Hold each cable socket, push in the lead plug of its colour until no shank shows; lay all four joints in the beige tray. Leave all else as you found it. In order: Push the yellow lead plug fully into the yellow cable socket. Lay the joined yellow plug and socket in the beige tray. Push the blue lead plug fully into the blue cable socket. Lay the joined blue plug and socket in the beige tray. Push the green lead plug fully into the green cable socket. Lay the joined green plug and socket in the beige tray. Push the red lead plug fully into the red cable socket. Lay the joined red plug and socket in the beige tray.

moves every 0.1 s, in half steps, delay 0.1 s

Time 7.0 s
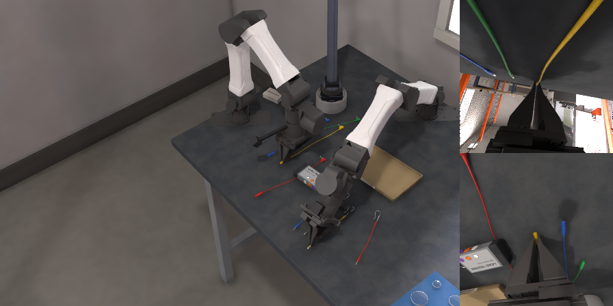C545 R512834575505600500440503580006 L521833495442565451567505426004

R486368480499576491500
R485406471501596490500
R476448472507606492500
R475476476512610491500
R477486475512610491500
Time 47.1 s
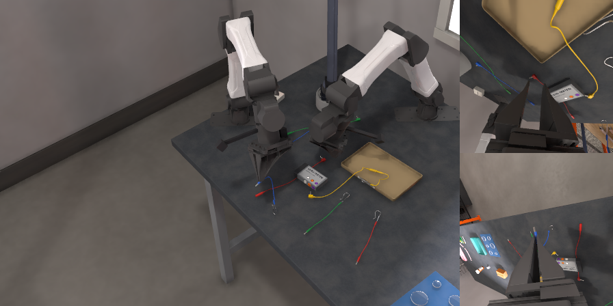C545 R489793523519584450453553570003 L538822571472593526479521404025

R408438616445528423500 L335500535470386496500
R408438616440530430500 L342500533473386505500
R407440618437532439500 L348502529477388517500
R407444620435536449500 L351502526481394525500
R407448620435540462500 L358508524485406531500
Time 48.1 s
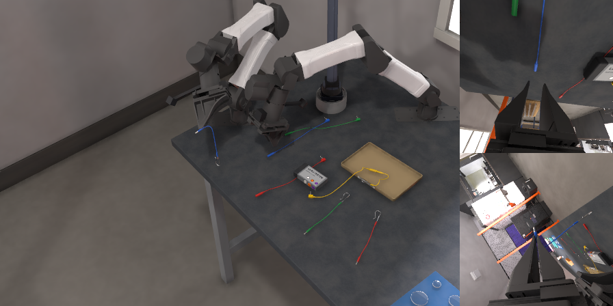C545 R449778566505525403513596526003 L497823584461590481557507418025

R465492539
R480494520489510502500
hold
R498498499
hold
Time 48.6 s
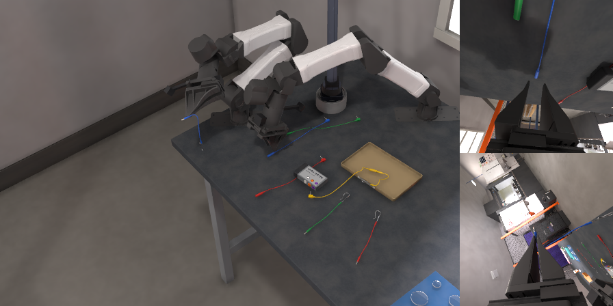C545 R443777573492517402514598516003 L497827584463590480559507420025

hold
hold
L501526503
hold
hold
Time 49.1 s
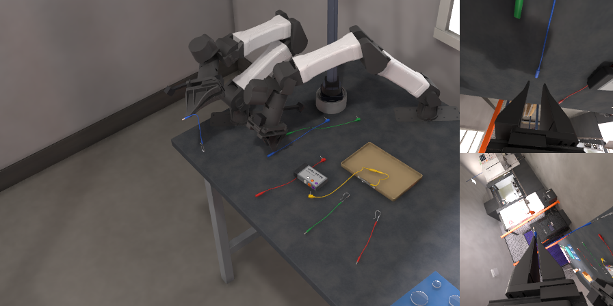C545 R443776573493516402514598515003 L497827584462590480559507420025

hold
hold
hold
hold
hold
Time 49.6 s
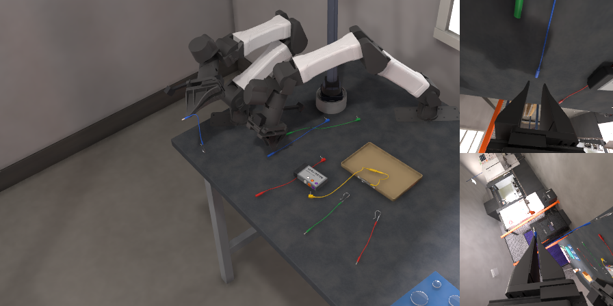C545 R443776573493516402514598515003 L497827584462590480559507420025

hold
hold
hold
L496534501501498498492
L492542499499498502500
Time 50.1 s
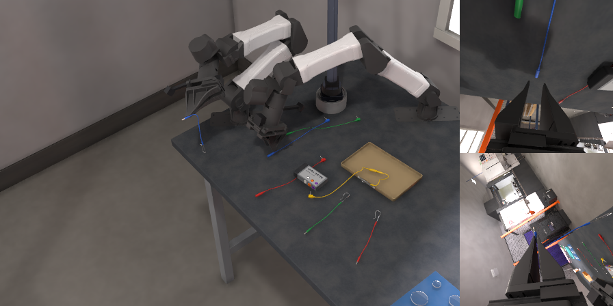C545 R443776573493516402514598515003 L497827584462590480559507420025

L492552499
L494562500502498501500
L496562499
L496558499
L500556500503498499500
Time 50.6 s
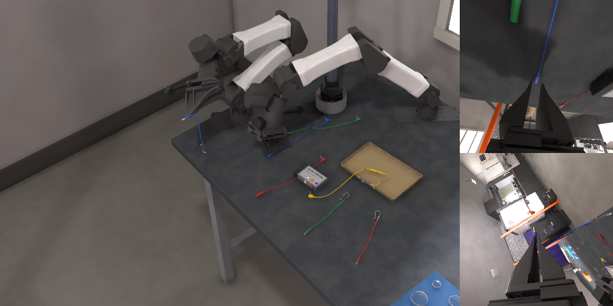C545 R443776573493516402514598515003 L497831584462590479559507420017

L506554502504498495500
hold
L503538503
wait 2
L511536504503500492500
L518534504503500491482
L518534504504500489500
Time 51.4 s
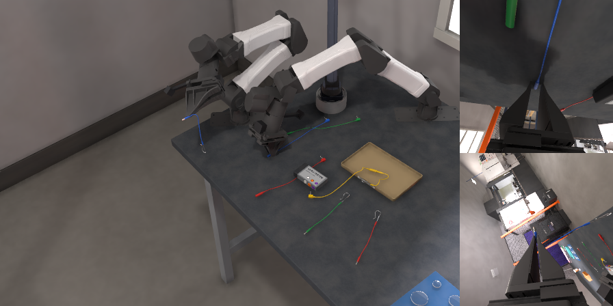C545 R443776573493516402514598515003 L497834584462590480560507420017

hold
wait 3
R528490482497486503500 L520472505501506492500
R558476463494468506500 L520410505499514496500
R596460445490448509500 L526360505497530503500
R626446432486432514500 L527318501492548512500
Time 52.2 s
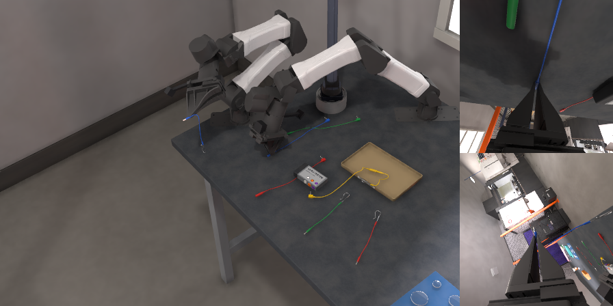C545 R447776571499516401513598516003 L498833584464591480559506419006

R652438431482418515500 L540308500482572526500
R675430437479410516500 L565318497474594531500
R692426456475406517500 L591344496466604535500
R704426475474404514500 L614382496462608529500
R708430500473404511500 L615410498458608528500
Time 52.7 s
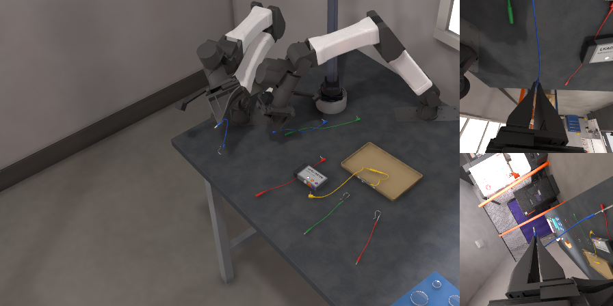C545 R473772560543512410504599516003 L507805584448584488528503404006

R705434520472406507500 L614418502454606528500
R700436541473406505500 L610412507450604533500
R693438560472408501500 L611404510444600538500
R686436581473410499500 L618402514442598539500
R679436600473410497500 L623408518440594536500
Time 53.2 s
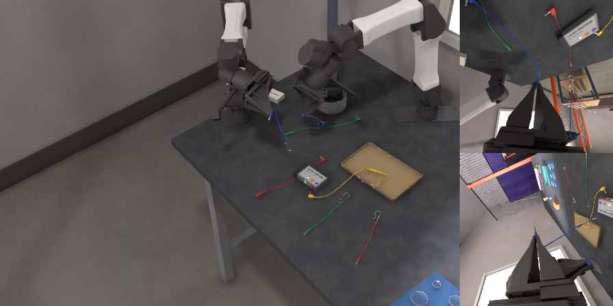C545 R507767563582508444496600508003 L529793585435576500480482404006

R668438619475412493500 L625416519435588534500
R656440634475412491500 L627420519430582535500
R641440648476414489500 L629426520427572533500
R628442654478418486500 L626426517423560532500
R615442643478426484500 L612430512427544527500
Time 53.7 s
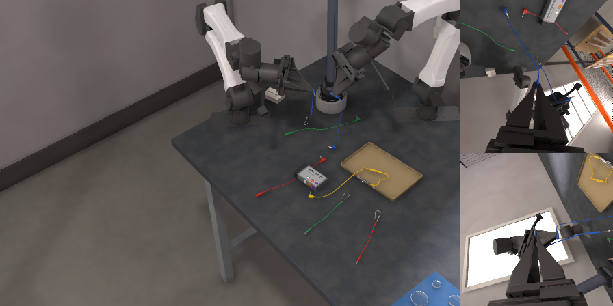C545 R535763583599503490497600499003 L550776585421561503455444430006

R602446619480438484500 L590436509434526523500
R588458580488454487500 L553454519451514519500
R573470545492468493500 L518474528467508514500
R553476519 L498492525
hold
